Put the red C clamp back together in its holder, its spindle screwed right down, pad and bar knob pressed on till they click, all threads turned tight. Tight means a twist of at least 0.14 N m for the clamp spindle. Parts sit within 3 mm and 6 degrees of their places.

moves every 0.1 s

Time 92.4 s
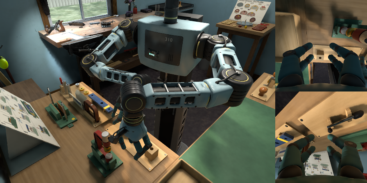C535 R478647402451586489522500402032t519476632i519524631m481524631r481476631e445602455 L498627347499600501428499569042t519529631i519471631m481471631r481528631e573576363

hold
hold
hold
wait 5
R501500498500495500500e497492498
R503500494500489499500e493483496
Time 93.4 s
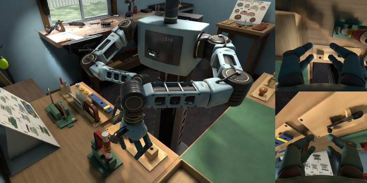C535 R478647402451586488523500403032t519476632i519524631m481524631r481476631e445602455 L498627347500600500426500567042t519529631i519471631m481471631r481528631e573575363

R504500489500480499500e490473494
R505499485500475499500e489473496
R505499486500476500500e491478498
R504499489500481500500e494487500
R503500494500488500500e496491500
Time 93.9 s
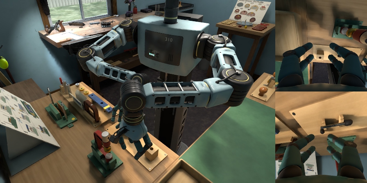C535 R480647397456586476548500413032t519476632i519524631m481524631r481476631e442593453 L498627347500600500426500567042t519529631i519471631m481471631r481528631e573575363

Re497496501
hold
hold
R500499501
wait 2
R497506499500505500500
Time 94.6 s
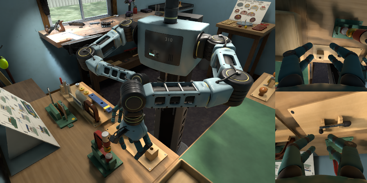C535 R481647396458587473553500415032t519476632i519524631m481524631r481476631e441592454 L498627347500600500426500567042t519529631i519471631m481471631r481528631e573575363

R493513497500511500500
R490520495500514500500
R489522495499514500500
R490521496499510500500
R491517497
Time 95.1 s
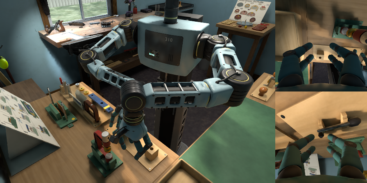C535 R477654394454587480539500408032t519476632i519524631m481524631r481476631e444596453 L498627347500600500426500567042t519529631i519471631m481471631r481528631e573575363

R494511499
hold
R499502501
hold
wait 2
Rt500506500i500494500m500495500r500506500
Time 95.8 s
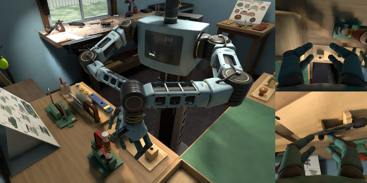C535 R476656393454587481538500408032t519476632i519524631m481524631r481476631e444597453 L498627347500600500426500567042t519529631i519471631m481471631r481528631e573575363

hold
Rt500506500i500494500m500495500r500506500
Rt500506500i500494500m500495500r500506500
Ri500495500m500495500r500505500
Rt500504498i500495498m500495498r500505498
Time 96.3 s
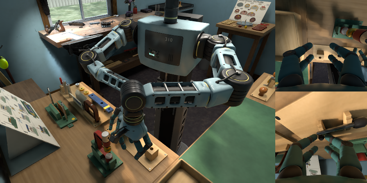C535 R476656393454587481538500408015t518484632i519516631m481517631r481484631e444597453 L498627347500600500426500567042t519529631i519471631m481471631r481528631e573575363

Rt500509497i500488496m500488496r500512496
Rt500501500i500499500m500499500r500501500
Ri500499500
Rt500503499i500494498m500499500r500501500
Rt500505498i500492497m500496498r500504498
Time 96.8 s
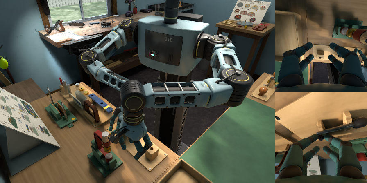C535 R476656393454587481538500408013t518485631i519515631m481513630r481488630e444597453 L498627347500600500426500567042t519529631i519471631m481471631r481528631e573575363

Rt500503498i500495498m500498499r500502499
Rt500503499i500495499r500501500
Ri500496499m500502501r500499501
Ri500495498m500500501
R500494501i500495498 Lt500496500i500505500m500505500r500496500
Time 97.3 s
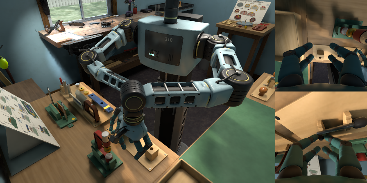C535 R476656393454587481538500408012t518486631i519514631m481511630r481490630e444597453 L498627347500600500426500567042t519529631i519471631m481471631r481528631e573575363

R500486501m500501500
R497472500499501497500t500502499i500497499m500502500r500499500 Lt500496500i500505500m500505500r500496500
R493459498497503493500 Li500505499m500505499r500496500
R485453495494507483500t500502500m500502501r500498501 L501500505500497500500t500492498i500513496m500513496r500487497
R476455491490511473500m500501500r500499500 L502501513500491500500t500498500i500504499m500504499r500497500
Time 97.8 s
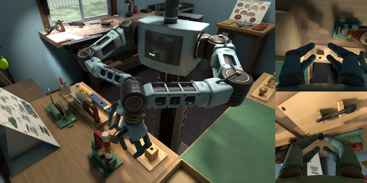C535 R474646393459589480536495407012t518486631i519514631m481512630r481489630e440594455 L498627347500600500426500567028t519523630i519479630m481480630r481521630e573575363

R467460487488515464500t500503499i500495499m500499500r500501500e466492544 L503502525500482500500t500493499i500510498m500509498r500491498
R462464485487517458500i500496499 L504503539500472500500t500503501i500494502m500494502r500506502
R460467483488519454500i500497499m500499500r500501500 L505505551500462500500i500494502
R460468482490519451500t500502499m500501500r500499500 L506506560501454500500
R462470480492520450500t500501500 L507509564501449500500
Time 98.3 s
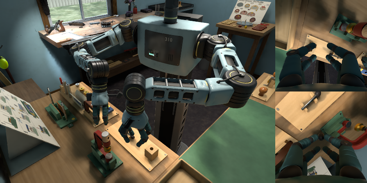C535 R462633387505595470504470405012t518486631i519515631m481512630r481490630e429593472 L499628361499600499406500535028t519523631i519478631m481479631r481522631e576577363

R465473478494519449500i500497499r500498500 L505511564501447500500r500501500
R471478474497519449500 L501517559501447499500m500499500
R479484469500517448500 L494525552501447499500
R488491465502515451500 L487532542502449500500
R496498463503512455500t500502499 L482536531501453500500
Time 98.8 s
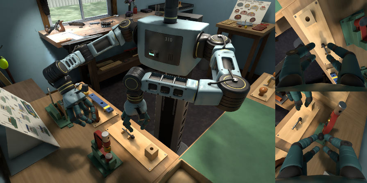C535 R452624376555573461463480409013t518485631i519515631m481513630r481488630e431597473 L499636383500600499406500467030t519523631i519477631m481477631r481523631e573582364

R502502467503509463500r500501500 L482533522501462500500
R505504475503506472500 L486527515500471500500
R506503484502504482500t500503499i500495499m500499500r500502500 L491518510500481501500
R505502492i500494498m500498499r500502499
hold
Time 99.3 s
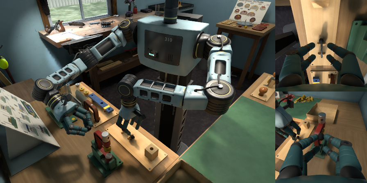C535 R453624366575550458451499413012t518486631i519514631m481512630r481490630e438599462 L493646388500600500425500434030t519523631i519477631m481477631r481523631e566588367

Ri500495498m500499500r500501500
hold
Ri500496499
Rr500499500
Ri500497499m500501500
